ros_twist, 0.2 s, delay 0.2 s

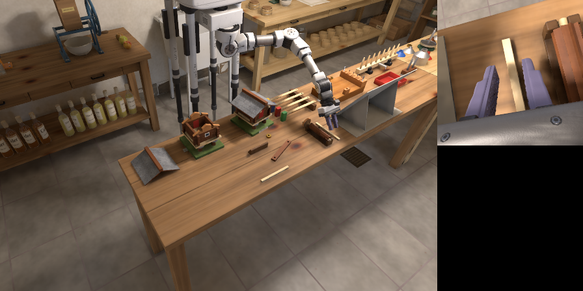R 850 279 876, 60 -1 -80, -2 -100 0, 28. Base. Camera 1518 -877 1873, -61 39 -69, 54 84 0

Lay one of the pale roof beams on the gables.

twist: {linear: {x: -0.001, y: 0.002, z: -0.066}, angular: {x: 0.00, y: 0.00, z: 0.00}}
gripper: {position: 0.028}
cmd_vel: {linear: {x: 0.000, y: 0.000}, angular: {z: 0.00}}
